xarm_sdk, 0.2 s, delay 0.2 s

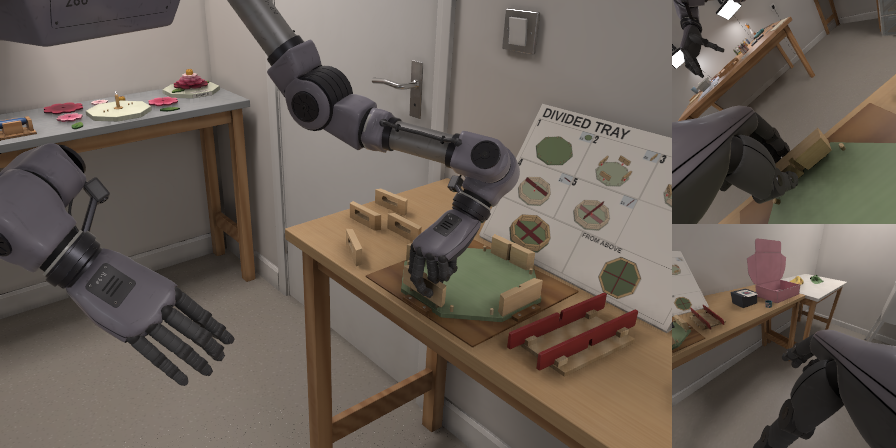R 379 -203 180, 0 50 -86, 100 0 0, 96, tips 15 -12 123, 26 105 124, 5 106 125, -16 106 122, -40 102 103. L 485 242 47, 0 -3 -100, 43 90 -3, 8, tips 15 -34 124, 21 -58 125, 5 -56 125, -12 -43 56, -28 -40 51. Base. Camera 879 -606 610, -51 74 -43, 82 57 -1
right.set_servo_cartesian([379.3, -203.0, 180.5, -179.7, -30.3, 89.8])
right.set_gripper_position(850)
right.move_thumb(15.0, -12.1, 123.1)
right.move_index(25.9, 105.5, 124.4)
right.move_middle(5.0, 106.4, 125.3)
right.move_ring(-16.1, 106.2, 121.7)
right.move_little(-39.7, 102.0, 103.2)
left.set_servo_cartesian([485.0, 242.5, 46.5, -178.4, 0.8, 154.5])
left.set_gripper_position(74)
left.move_thumb(15.3, -33.6, 124.2)
left.move_index(21.4, -57.8, 124.9)
left.move_middle(5.0, -56.2, 125.4)
left.move_ring(-11.8, -42.7, 55.7)
left.move_little(-27.8, -40.4, 51.2)
base.move(0.0, 0.0, 0.0)

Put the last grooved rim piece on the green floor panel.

right.set_servo_cartesian([379.2, -203.0, 180.5, -179.7, -30.3, 89.8])
right.move_thumb(15.0, -12.0, 123.1)
right.move_index(25.9, 105.4, 124.4)
right.move_ring(-16.1, 106.2, 121.8)
left.set_servo_cartesian([485.1, 242.4, 36.5, -178.4, 0.8, 154.5])
left.set_gripper_position(0)
left.move_thumb(17.5, -54.9, 116.2)
left.move_index(20.4, -47.8, 121.3)
left.move_middle(5.0, -44.6, 120.0)
left.move_ring(-11.7, -42.7, 55.6)
left.move_little(-27.4, -39.7, 50.8)
base.move(0.1, 0.0, 0.0)
